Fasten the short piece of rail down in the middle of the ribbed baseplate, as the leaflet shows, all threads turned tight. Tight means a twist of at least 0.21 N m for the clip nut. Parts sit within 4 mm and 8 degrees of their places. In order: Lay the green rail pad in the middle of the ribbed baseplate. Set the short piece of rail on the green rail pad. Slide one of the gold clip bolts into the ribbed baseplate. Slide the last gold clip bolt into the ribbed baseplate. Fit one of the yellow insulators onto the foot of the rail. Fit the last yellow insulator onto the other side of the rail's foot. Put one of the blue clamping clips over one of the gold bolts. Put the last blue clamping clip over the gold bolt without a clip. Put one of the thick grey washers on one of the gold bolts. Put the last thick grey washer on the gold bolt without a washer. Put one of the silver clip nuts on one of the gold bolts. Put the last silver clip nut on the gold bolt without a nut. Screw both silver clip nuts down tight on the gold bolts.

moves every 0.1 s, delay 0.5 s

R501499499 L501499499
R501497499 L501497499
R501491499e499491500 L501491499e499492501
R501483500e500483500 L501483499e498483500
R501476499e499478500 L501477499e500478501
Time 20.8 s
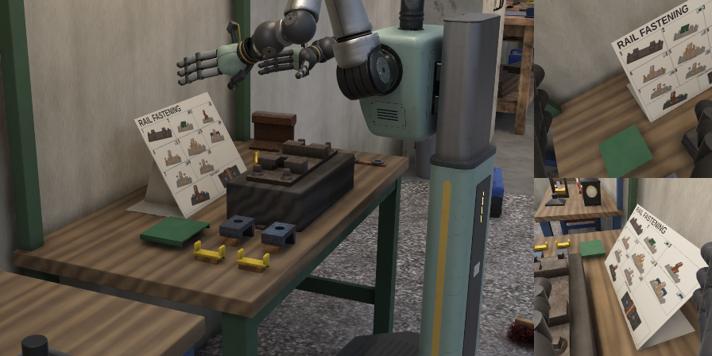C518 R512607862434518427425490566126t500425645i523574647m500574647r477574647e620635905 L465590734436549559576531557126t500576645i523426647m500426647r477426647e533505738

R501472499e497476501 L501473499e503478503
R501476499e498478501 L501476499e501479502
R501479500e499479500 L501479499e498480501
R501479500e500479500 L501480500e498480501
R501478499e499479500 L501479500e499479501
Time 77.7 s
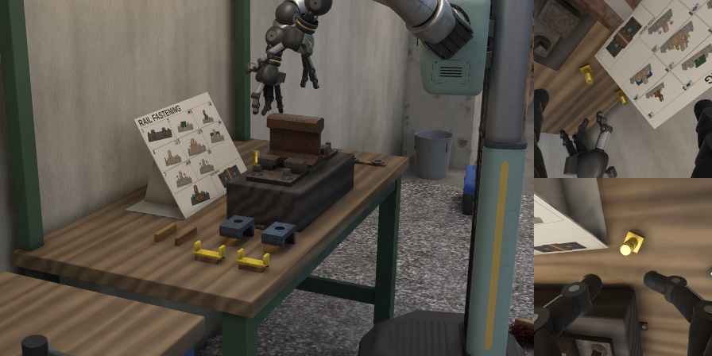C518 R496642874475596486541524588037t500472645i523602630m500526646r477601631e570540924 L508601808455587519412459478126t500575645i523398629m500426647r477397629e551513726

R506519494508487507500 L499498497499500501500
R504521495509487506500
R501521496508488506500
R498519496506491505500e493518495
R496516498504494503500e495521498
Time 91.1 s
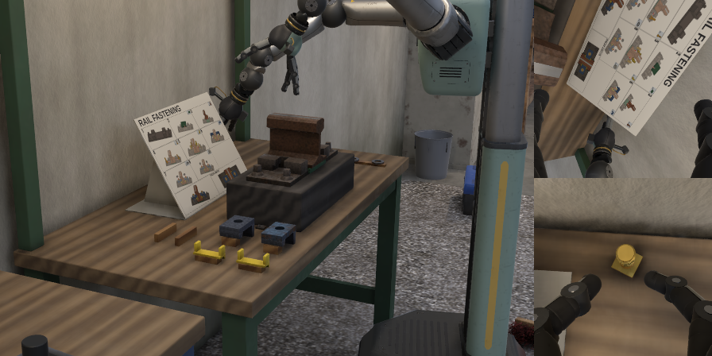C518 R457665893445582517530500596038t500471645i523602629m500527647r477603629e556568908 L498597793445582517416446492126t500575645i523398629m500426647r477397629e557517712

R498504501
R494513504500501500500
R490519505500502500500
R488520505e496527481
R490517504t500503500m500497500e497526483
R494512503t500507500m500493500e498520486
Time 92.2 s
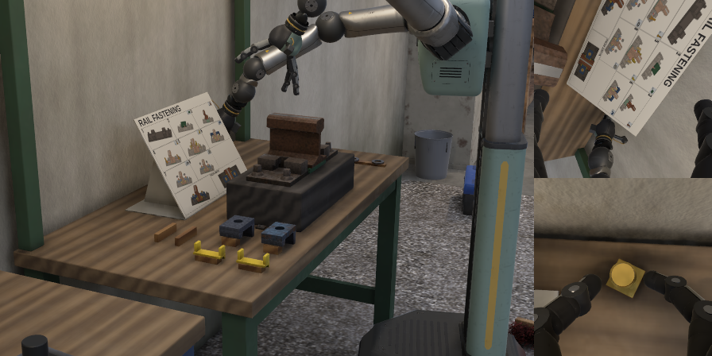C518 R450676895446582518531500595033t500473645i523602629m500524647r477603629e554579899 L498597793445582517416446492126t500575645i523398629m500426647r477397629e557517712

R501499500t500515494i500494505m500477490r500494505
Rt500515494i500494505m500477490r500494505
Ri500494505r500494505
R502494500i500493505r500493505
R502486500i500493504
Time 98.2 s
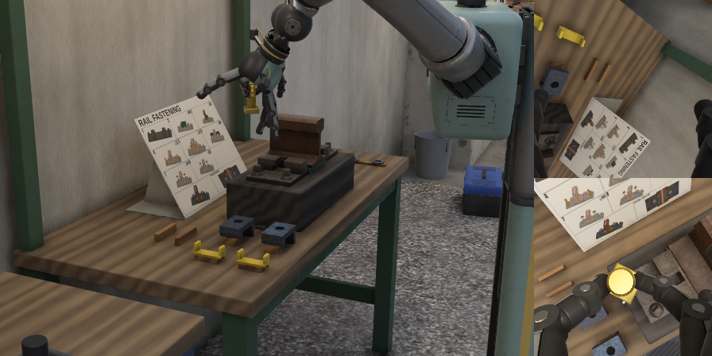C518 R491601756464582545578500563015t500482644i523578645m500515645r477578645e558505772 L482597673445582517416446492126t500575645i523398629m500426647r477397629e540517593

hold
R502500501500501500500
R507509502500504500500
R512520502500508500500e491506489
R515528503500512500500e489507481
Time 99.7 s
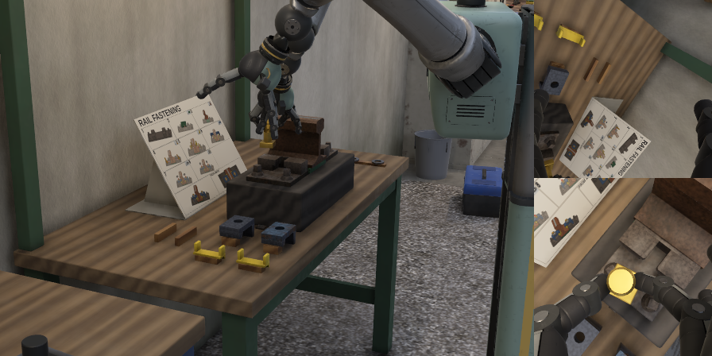C518 R503631759489582556598500519015t500482644i523578645m500515645r477578645e544520762 L482597673445582517416446491126t500575645i523398629m500426647r477397629e541517593

hold
hold
hold
R503501503500499500500
R504503507499498500500
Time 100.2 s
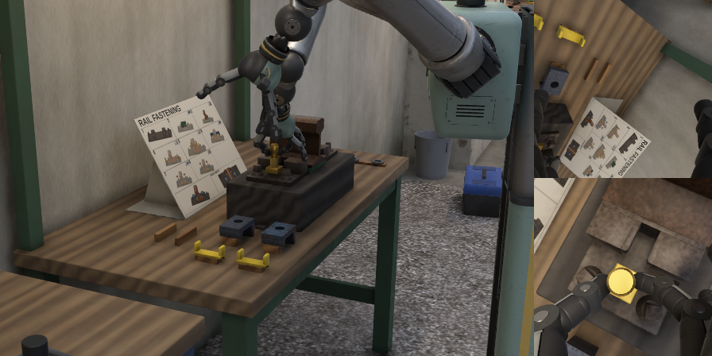C518 R505644761496582557600500508015t500482644i523578645m500515645r477578645e538532761 L482597673445582517416446491126t500575645i523398629m500426647r477397629e541517593

R506503509e501499505
R506500509
R505500508
R504500507
R503500505
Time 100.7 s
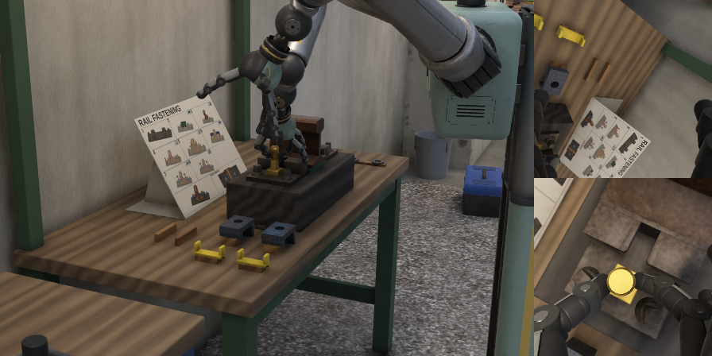C518 R506645762495582557600500509015t500482644i523578645m500515645r477578645e538533763 L482597673445582517416446491126t500575645i523398629m500426647r477397629e541517593

hold
hold
hold
R501501501t500512496m500483494
Rt500504499m500494498
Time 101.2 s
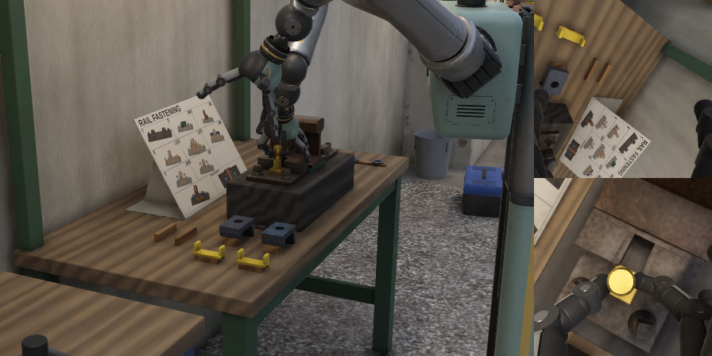C518 R508646766495582556600500510015t500482644i523578645m500515645r477578645e539531765 L482597673445582517416446491126t500575645i523398629m500426647r477397629e541517593

Rt500499500m500501500
hold
Rt500499500
R502500500t500499500m500501500
R502499495t500497500m500502500
R502499489t500501500i500524485m500498500r500524484
R500500488501503500500t500508498i500521488m500488496r500521488
R497502491502506500500t500515495i500511494m500478491r500511494
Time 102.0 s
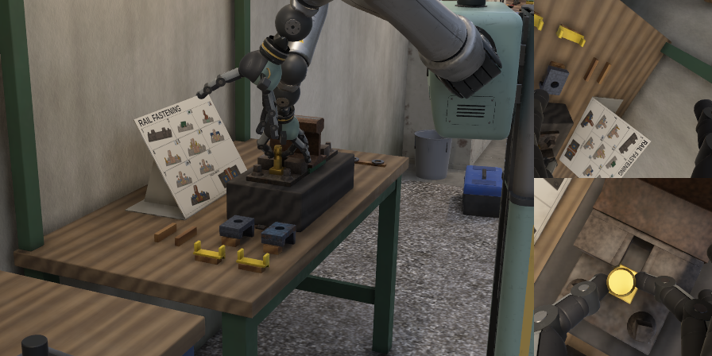C518 R508646766495582557600500510019t500480644i523578645m500517646r477578645e539532765 L482597673445582517416446491126t500575645i523398629m500426647r477397629e540517593

R494504494503509500500t500499501i500508493m500502501r500509493
R493505496504512501500t500498502m500506504
R493506495504513501500t500499503m500506506
R494506495503512501500
R496507497503509501500t500504500i500502499m500496500
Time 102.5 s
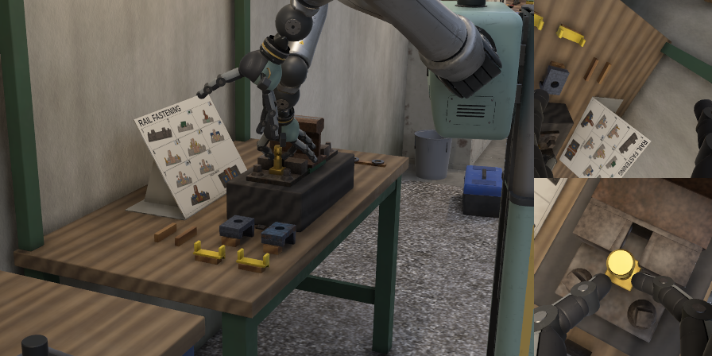C518 R507646761497581558600500505006t500485643i523597634m500508643r477598633e537534760 L482597673445582517416446491126t500575645i523398629m500426647r477397629e541517593

R498508499502505501500t500505500m500494500
R499509500t500505500m500494500
R500510502500501500500t500505500m500495500
R502510503t500505500
R503508505t500503500m500498499
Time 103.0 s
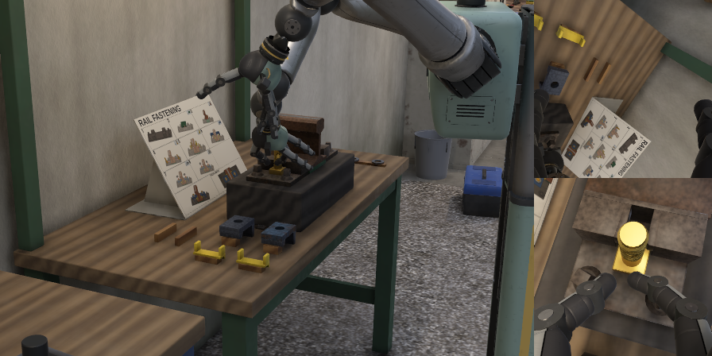C518 R504650759509578562599501484007t500486645i523602629m500511647r477599632e534543751 L482597673445582517416446491126t500575645i523398629m500426647r477397629e541517593

R505504509t500507497i500498501m500488494r500502499
R507501512t500508496i500493506m500486493r500496503
R508500514t500506497m500489495r500494505
R508500514t500512494i500494505m500481490r500494505
R507500512t500516491i500494505m500475485r500494505
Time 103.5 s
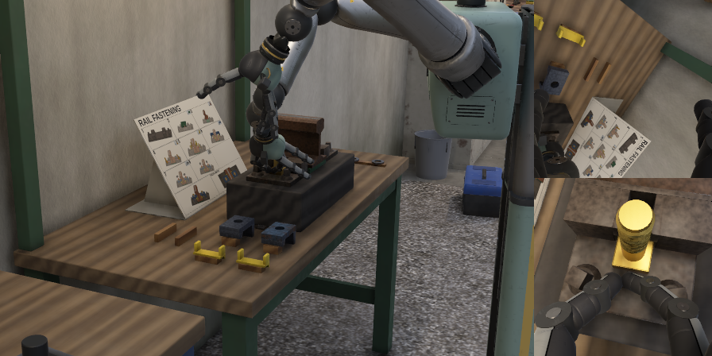C518 R503655760511577563598501481000t500491645i523603629m500506647r477600632e533548750 L482597673445582517416446491126t500575645i523398629m500426647r477397629e541517593

R506500510i500494505
Rt500516492i500493505r500496503
Ri500496503r500497502
Ri500497502
Rt500509495i500495503m500484491r500495503
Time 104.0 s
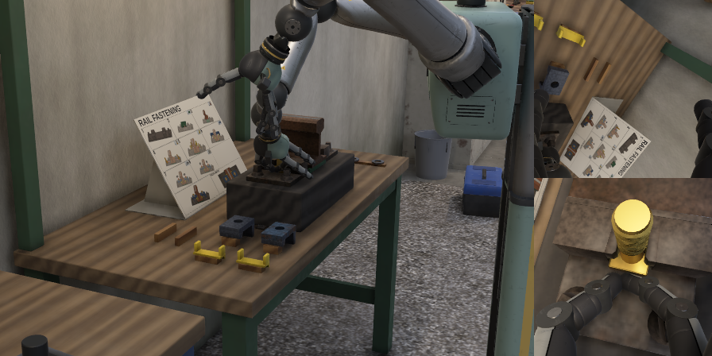C518 R506656766511577563598501482000t500492644i523595635m500504646r477594637e533546756 L482597673445582517416446491126t500575645i523398629m500426647r477397629e541517593

Rt500502498i500494504m500494497r500493504
Rt500500499i500499500m500497498r500498501
R500495497i500503498m500497499r500501499 L496496498t500496500m500503500
R499487489t500501499i500507495m500497499r500504497e502491487 L486490492499500500500t500493500m500507500
R498483480499498499500t500497500i500510493m500502500r500504497e504484480 L475485486497499501500t500490500m500510500
R497484474497494497500t500480503i500508494m500521503r500509494 L467480481496499501500t500489500m500510500
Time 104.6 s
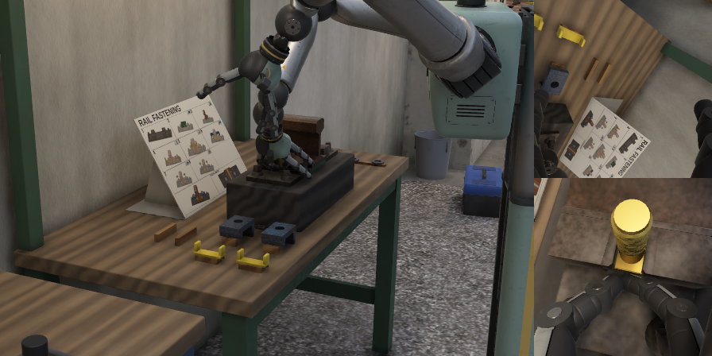C518 R507656767511577563598501482000t500491644i523586642m500504646r477586642e533546757 L482597673445582517416446491126t500575645i523398629m500426647r477397629e541517593

R497489474494491494500t500467503i500512491m500541503r500513491 L462477479496499501500t500491500m500510500
R498495478492488492500t500464501i500510493m500546500r500513490 L461477480496499501500t500492500m500511500
R499498482492486492500t500468498i500509493 L466481484497499501500t500494500m500511500
R500499484492486493500m500517497 L473484487497499501500t500494500m500511500e497496508
R500499484492486493500i500505496 L484489491498499501500t500494499m500510499e499496507
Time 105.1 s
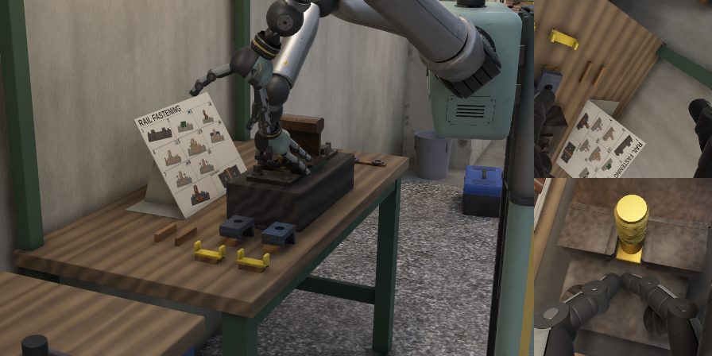C518 R506651761510578562599500484000t500488644i523589640m500505646r477588640e535541751 L473592668444582514417445492114t500567645i523398629m500435647r477397629e541517592

R499499484492485493500t500495499 L495493497t500493499m500504499
R500500485492485493500 Lt500492500m500504500
R500501485492485494500m500499500 Lt500492500
R499502485492484495500 L501500501t500497501i500502502m500513500r500502502
R499502486492484495500e499501509 Lt500502500i500499500m500501500r500500501
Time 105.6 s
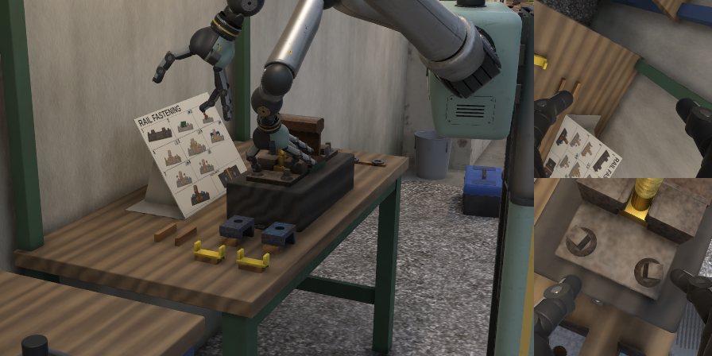C518 R504649749508585553599485509086t500448645i523600632m500552647r477602629e536537750 L454582658444582508417444494088t500557646i523398629m500451647r477397629e541515594

R500501487492484495500e498504512 Lt500500499
R500502487492485495500 Lt500496499
R500502487493484496500 L502499501
R500501486493484497500e499505510 Lt500497500
R500501486493484497500e498508513
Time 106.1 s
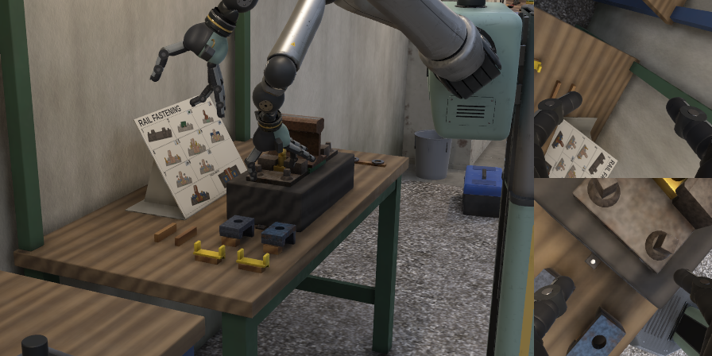C518 R503650740504591542589478541089t500446645i523601631m500553647r477603629e536535753 L454581657443582508418444494070t500549646i523398630m500460647r477398629e541515594

R500502488493484497500
R499502488493483497500
R500502487493483498500
R500501487493483499500
R500501488493483499500
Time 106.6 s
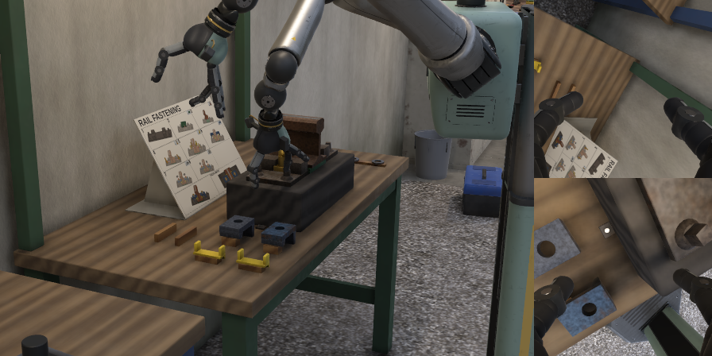C518 R502651731500596529568479570090t500446645i523601631m500553647r477603629e536536758 L454581657443582508418444494071t500546645i523398630m500456647r477398629e541515594

R500501488493483499500
R500502488494483500500
R500502488494483500500
R500502487494483501500
R500502487494483501500
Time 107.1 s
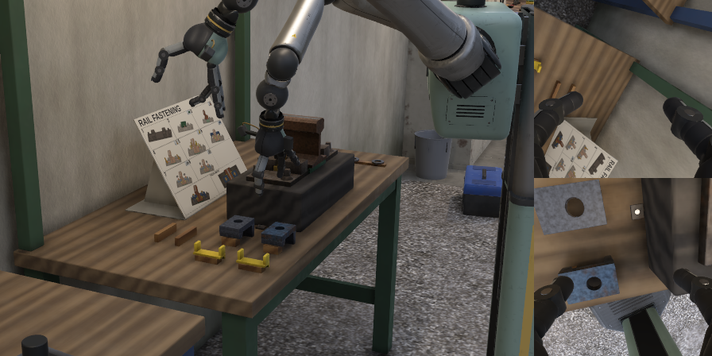C518 R501652724497598517543486589090t500446645i523601631m500553647r477603629e536536761 L454581657443582508418444494071t500546645i523398630m500456647r477398629e541515594

R500502488494483501500
R500501488494483502500
R500501487494483503500e498509510
R500502487494483503500e498511510
R500503488494483503500
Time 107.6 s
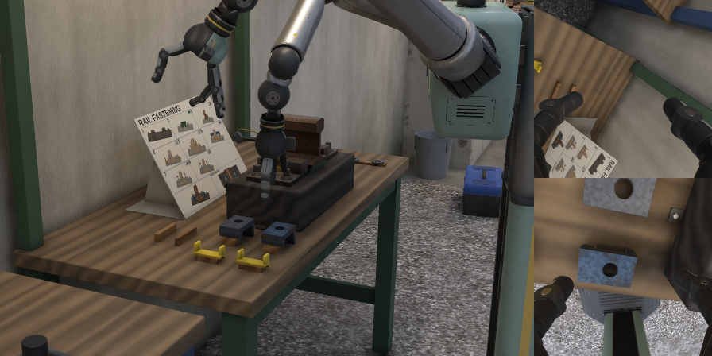C518 R501654716494600505512496599090t500446645i523601631m500553647r477603629e537536764 L454581657443582508418444494071t500546645i523398630m500456647r477398629e541515594

R500502487495483504500
R499502486495483505500
R500503486495482505500
R500503487495483505500
R499503486495483505500
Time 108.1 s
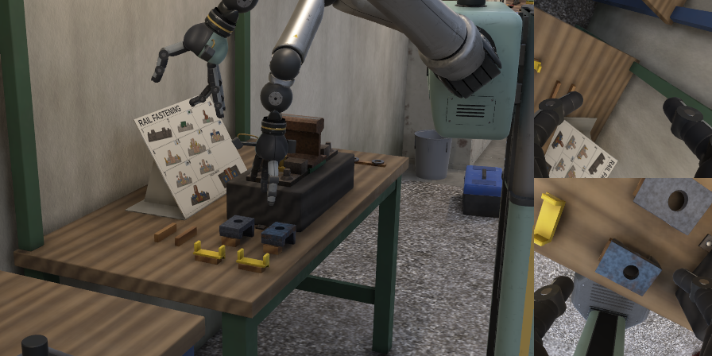C518 R500655709490599492479506598090t500446645i523601631m500553647r477603629e536538767 L454582657443582508418444494071t500546645i523398630m500456647r477398629e541516594

R499504486495484505500
R500505486495483506500
R500505486495484507500
R499506485496484508500
R498507485496484508500
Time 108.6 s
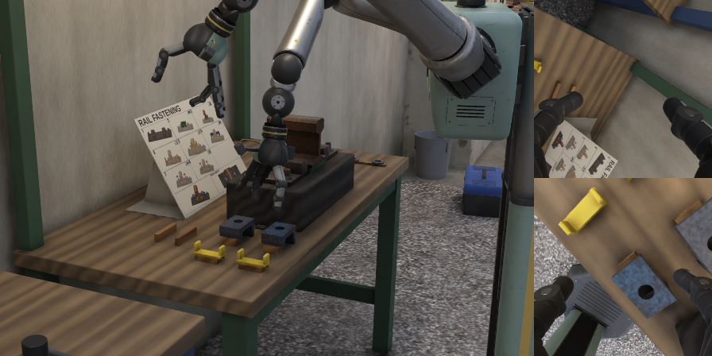C518 R499657701487597479448511585090t500446645i523601631m500553647r477603629e536540768 L454581657443582508418444494071t500546645i523398630m500456647r477398629e541515594

R499509485496484508500
R498511487496485508500
R498512489496487507500
R499512492497490506500
R499509495498494504500
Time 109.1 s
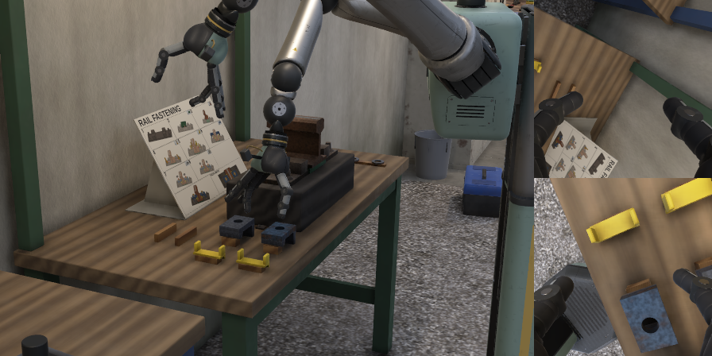C518 R497661691483593466421508560090t500446645i523601631m500553647r477603629e535544767 L454581657443582508418444494071t500546645i523398630m500456647r477398629e541515594

R500504498
hold
hold
hold
hold
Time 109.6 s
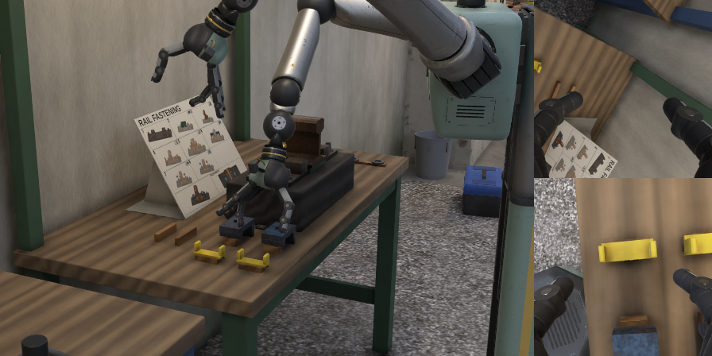C518 R496667685481589458409500542090t500446645i523601631m500553647r477603629e533550765 L454581657443582508418444494071t500546645i523398630m500456647r477398629e541515594

hold
L502498502
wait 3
R498507498500501500500
R496515495
R495519493500501500500
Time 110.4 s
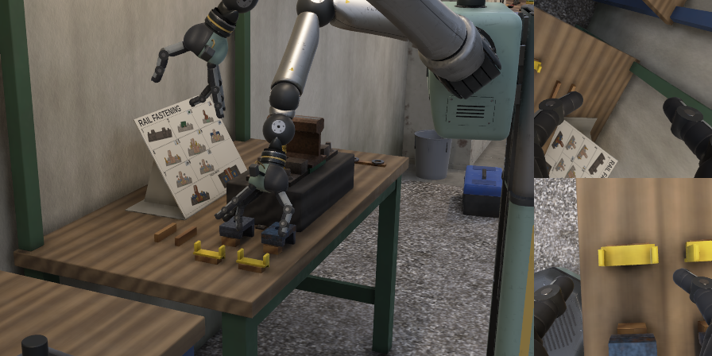C518 R496668685481588457409500541090t500446645i523601631m500553647r477603629e533551765 L454581658443582508418444494071t500546645i523398630m500456647r477398629e541515594

R495519493
R497517493500501501500
R498514493t500502500
R499510495t500505500m500496500
R499506497t500509500m500492500
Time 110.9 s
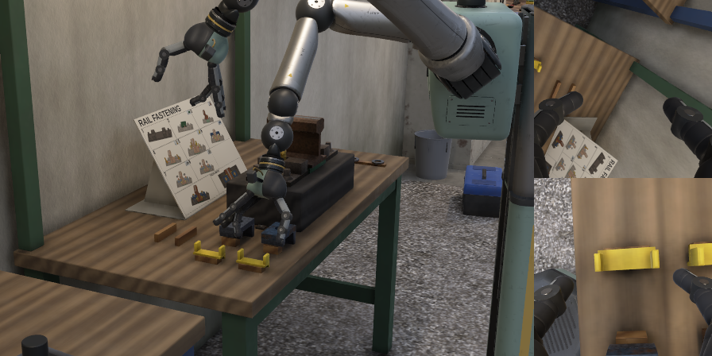C518 R494673683481588458409501543090t500446645i523601631m500553647r477603629e532556762 L454581658443582508418444494071t500546645i523398630m500456647r477398629e541515594

Rt500511500m500489500
R501500500t500501500m500498500
Rt500506500i500499500m500489499r500496503
Rt500496500i500501498m500498500r500500501
Rt500501500m500497500
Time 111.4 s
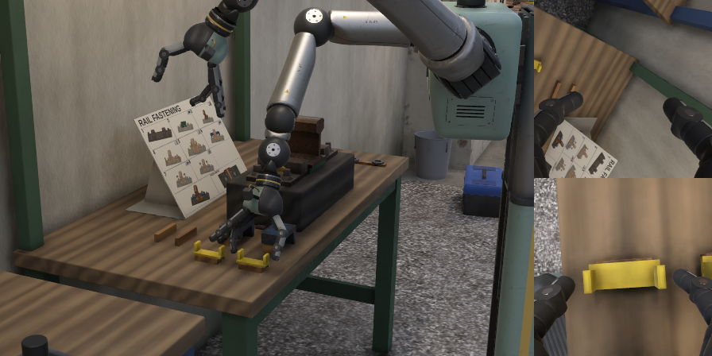C518 R492681680480588458410500543080t500451645i523601631m500548647r477603629e531562758 L454581658443582508418444494071t500546645i523398630m500456647r477398629e541515594

Rt500503500i500503497m500493499r500501499
Rt500512499i500501499m500479497r500496503
Rt500520498i500498502m500469493r500494505
Rt500520498i500496503r500494505
Ri500495504m500473494r500494505
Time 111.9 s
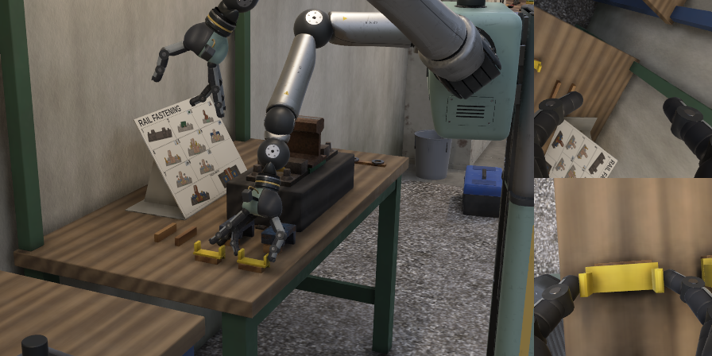C518 R492681680480588458410500543072t500452645i523598633m500542647r477601630e531563757 L454581658443582508418444494071t500546645i523398630m500456647r477398629e541515594

R501498501t500515499i500495504m500480497r500493505
R501493501t500513499i500495504m500482497r500493504
R501485501t500511499i500497502m500484498r500493504
R501475501500502500500i500498501m500485498r500493504
R501464502500504500500t500510499r500493504e503471504
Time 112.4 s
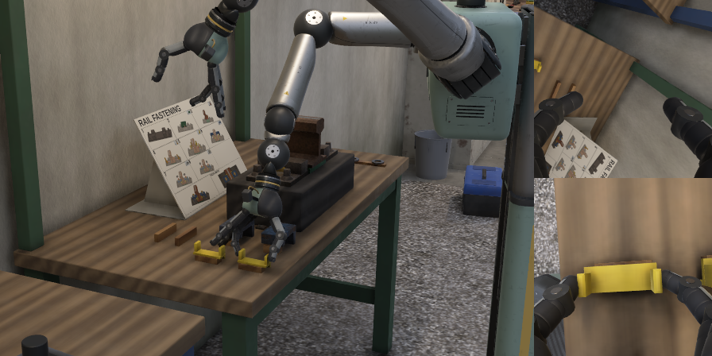C518 R492681680480588458410500543067t500454645i523594637m500539646r477595635e531563757 L454581658443582508418444494071t500546645i523398630m500456647r477398629e541515594

R502455503500509500500i500501499m500485498r500494503
R502449504500515500500r500494503
R503448505500518499500t500510500m500486498r500495503
R502447506500519500500
R503451506501518500500
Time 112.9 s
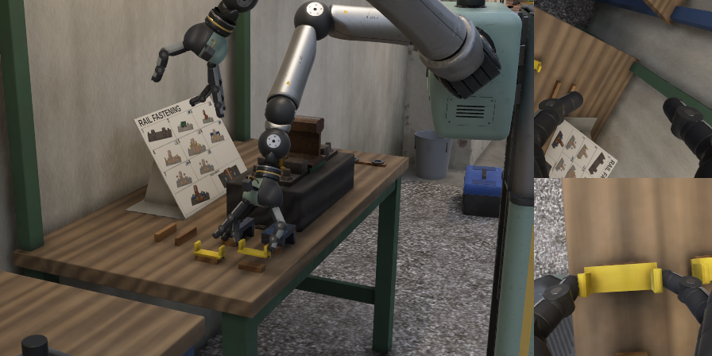C518 R492671680478588458411500546068t500454645i523586642m500539647r477585641e532554759 L454581658443582508418444494071t500546645i523398630m500456647r477398629e541515594

R502451505501518500500
R502453505500519500500t500511500m500485498
R502454505500519500500
R502455505501519500500t500512499m500484497
R502457505501518500500e515473489
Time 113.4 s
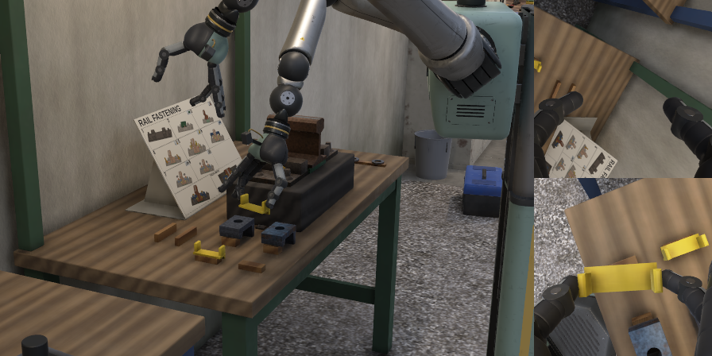C518 R492643682466588467430500572068t500454645i523584643m500539647r477578645e537534763 L454581658443582508418444494071t500546645i523398630m500456647r477398629e541515594

R503457505500519500500m500483497e516474489
R503459505500519500500
R502459505500519500500
R502459506501518500500t500511499
R505462508501518500500
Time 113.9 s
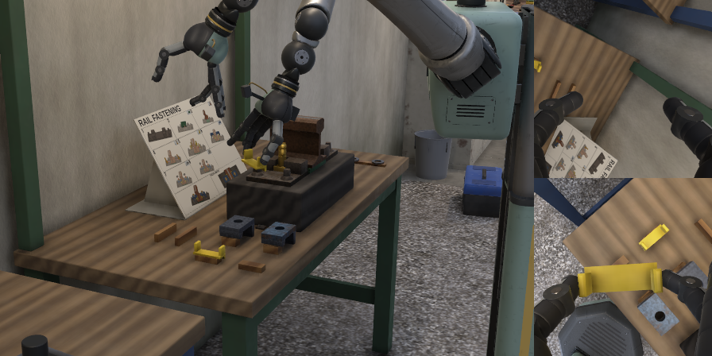C518 R493618685457588481460500592068t500454645i523584643m500539647r477578645e545518761 L454581658443582508418444494071t500546645i523398630m500456647r477398629e541515594

R509463511500519500500
R514467516500519500500m500484498
R518471520501519500500e517483497
R521479523501518500500t500510500e522480497
R524484526500518500500e524480499
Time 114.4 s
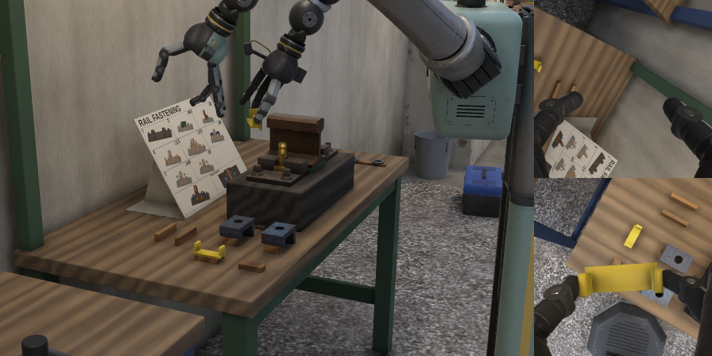C518 R495594689453588499498500600068t500454645i523584643m500539647r477578645e554507755 L454581658443582508418444494071t500546645i523398630m500456647r477398629e541515594

R526490527500518500500e524482499
R527495528501519499500t500511499e520486500
R527498529501519499500t500512499m500483497e516489502
R524499530500519500500m500482497e517489503
R521499532500519500500e514491506
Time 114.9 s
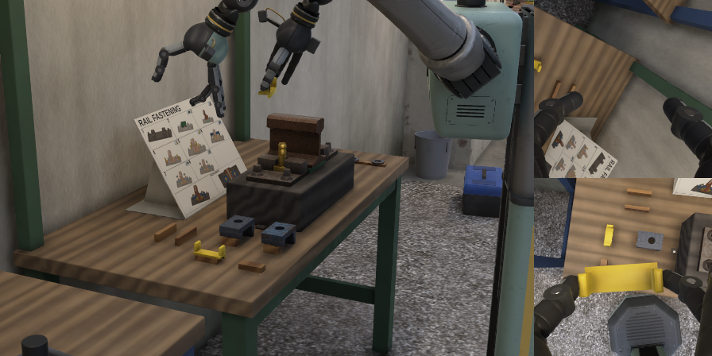C518 R504582699455588513530501595068t500454645i523584643m500540647r477578645e565496755 L454581658443582508418444494071t500546645i523398630m500456647r477398629e541515594

R519499534500519500500t500511499e508496510
R514500537501519500500e507498511
R509500539501519499500m500483497e511495508
R504499539500518499500e508496509
R499498539500518500500e501500511
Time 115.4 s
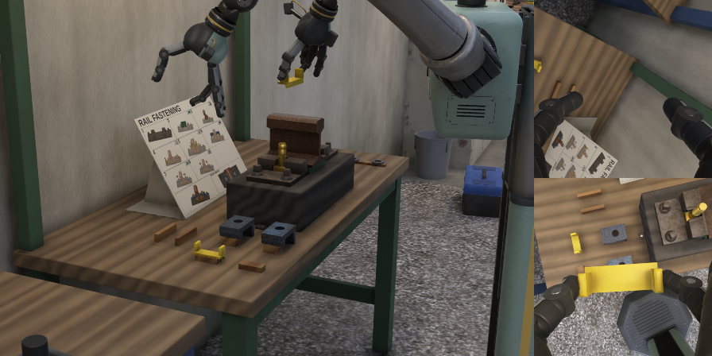C518 R519581717464588530564501577068t500454645i523584643m500540647r477578645e575489757 L454581658443582508418444494071t500546645i523398630m500456647r477398629e541515594

R494500540500519500500e495504511
R491500540500519500500e493505509
R489501539501518500500t500510500m500484498e497502502
R489503539501518500500e496502499
R490508539501519501500e489507504
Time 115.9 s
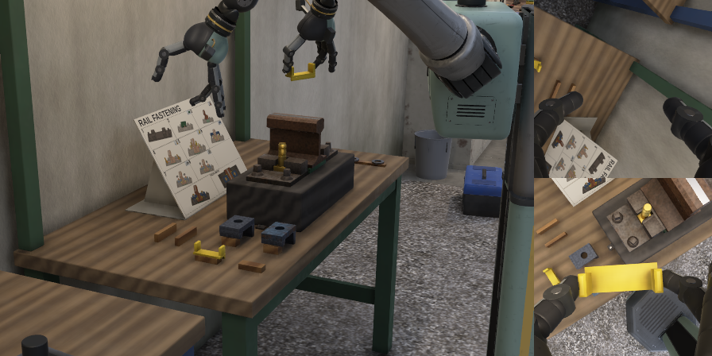C518 R521581736475588539585500553068t500454645i523584643m500539647r477578645e580487764 L454581658443582508418444494071t500546645i523398630m500456647r477398629e541515594

R490514538500519501500t500511499e482512508
R492523537500519500500t500512499m500483497
R494530533500518500500m500482497
R498538526501518500500
R501543519501518501500m500483497
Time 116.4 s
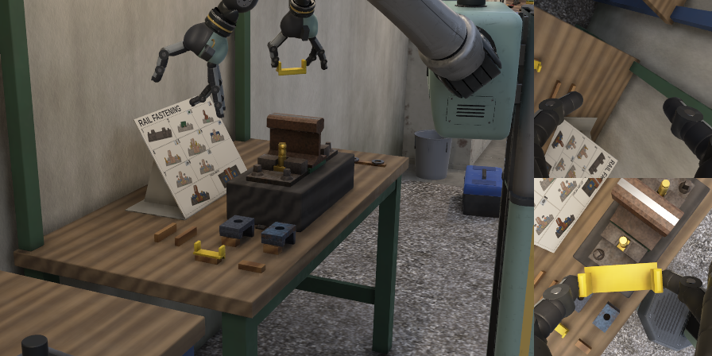C518 R515583758491588546598500519068t500454645i523584643m500539647r477578645e577490767 L454581658443582508418444494071t500546645i523398630m500456647r477398629e541515594

R503548514500519501500
R503550512500518500500e470532508
R503552511500516500500
R504552510500514501500
R504548508500509501500t500510499m500484498
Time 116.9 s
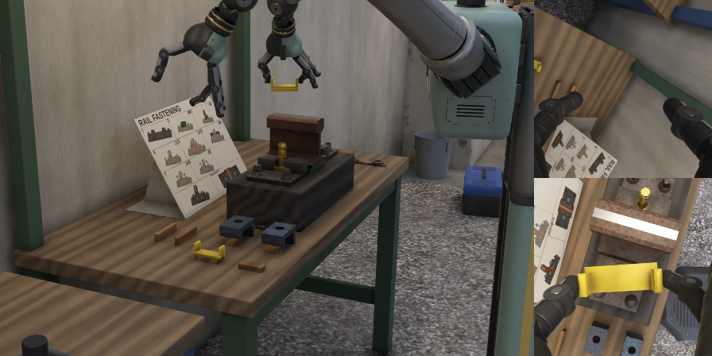C518 R513601774508588546599500484068t500454645i523584643m500539647r477578645e563501774 L454581658443582508418444494071t500546645i523398630m500456647r477398629e541515594

R504540507
R503530504
R503521502
R502510501
Rm500485498
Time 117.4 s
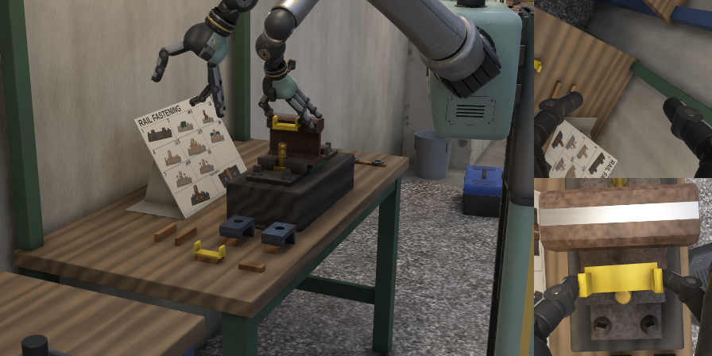C518 R514629779520588543590500457068t500454645i523584643m500539647r477578645e549518779 L454581658443582508418444494071t500546645i523398630m500456647r477398629e541515594

R501499500
hold
hold
R503501503499500502500
R504503505498500503500
